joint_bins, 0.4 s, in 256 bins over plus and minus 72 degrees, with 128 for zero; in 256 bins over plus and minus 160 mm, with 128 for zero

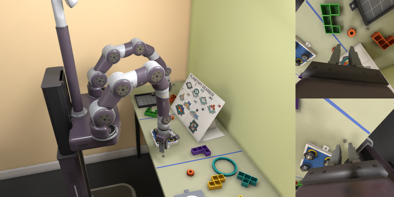R joints -8 37 30 107 0 6 -126, 373 -142 61, -1 0 -100, -72 -70 1, 24. L joints 11 39 33 71 0 38 -57, 504 278 119, -1 0 -100, 71 70 -1, 28. Torso joints 771. Base. Camera 67 -1142 1040, 18 83 -52, 97 -23 -2

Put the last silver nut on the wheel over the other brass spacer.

128 128 128 128 128 128 128 65 144 145 118 110 128 140 171 76 128 128 128 128
